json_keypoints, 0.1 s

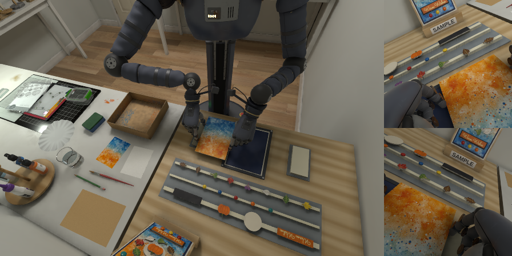R 430 -76 31, 8 24 -97, 96 -27 1, 51, tips 13 2 124, 15 91 126, 6 44 74, -10 40 66, -22 39 59. L 466 61 32, -6 -24 -97, -97 26 -1, 52, tips 12 0 124, 13 -92 125, 6 -44 73, -10 -40 65, -21 -39 58. Base. Camera 851 1 705, -54 -15 -83, -10 99 -11
{"right": {"points": [421.0, -105.5, 147.1, 396.0, -66.8, 30.8, 464.1, -85.5, 31.4], "thumb": [13.2, 1.6, 124.4], "index": [14.5, 91.0, 125.5], "middle": [5.9, 43.5, 74.2], "ring": [-9.9, 40.5, 65.8], "little": [-21.5, 38.8, 59.4]}, "left": {"points": [472.7, 89.8, 148.0, 430.6, 70.0, 31.6, 500.6, 51.3, 32.0], "thumb": [12.3, -0.4, 124.3], "index": [13.2, -91.8, 124.9], "middle": [6.2, -44.0, 72.5], "ring": [-10.0, -40.2, 64.5], "little": [-21.0, -38.7, 58.3]}, "base": [0.0, 0.0, 0.000]}

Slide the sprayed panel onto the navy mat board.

{"right": {"points": [433.6, -58.5, 148.1, 409.3, -19.5, 31.9, 476.5, -38.0, 32.6], "thumb": [15.9, 2.0, 124.7], "index": [15.7, 90.3, 125.8], "middle": [5.9, 43.5, 73.2], "ring": [-9.9, 40.4, 65.2], "little": [-20.6, 38.8, 58.4]}, "left": {"points": [484.6, 133.2, 148.8, 443.7, 112.6, 32.5, 511.1, 94.4, 32.9], "thumb": [15.1, -1.5, 124.1], "index": [14.7, -90.0, 125.3], "middle": [6.2, -44.0, 72.4], "ring": [-10.1, -40.2, 64.8], "little": [-20.6, -38.8, 58.3]}}
